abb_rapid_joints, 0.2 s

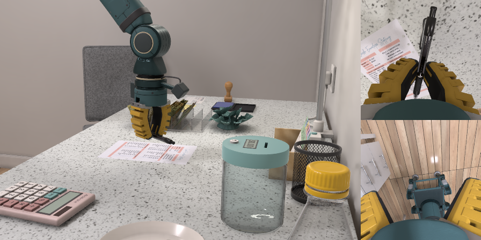R joints -26 49 -10 81 -14 58 28, 606 2 252, 0 0 -100, 0 -100 0, 87. L joints 77 41 -8 79 4 40 -29, 142 755 73, 0 0 -100, 82 -57 0, 10. Torso joints 109. Camera 1039 1051 325, -94 -24 -23, -25 97 1
T_ROB_R: MoveAbsJ [-26.3,49.4,-9.5,80.5,-13.7,58.1,27.7], vmax, fine, tool0;
T_ROB_R: g_MoveTo 87.0;
T_ROB_L: MoveAbsJ [76.8,41.0,-8.1,79.2,3.9,40.4,-29.5], vmax, fine, tool0;
T_ROB_L: g_MoveTo 10.3;
Set_torso [109.3];

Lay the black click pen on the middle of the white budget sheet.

T_ROB_R: MoveAbsJ [-26.3,49.5,-9.5,80.4,-13.7,58.1,27.7], vmax, fine, tool0;
T_ROB_L: MoveAbsJ [80.7,38.7,-7.1,84.7,4.8,37.0,-33.4], vmax, fine, tool0;
T_ROB_L: g_MoveTo 8.5;
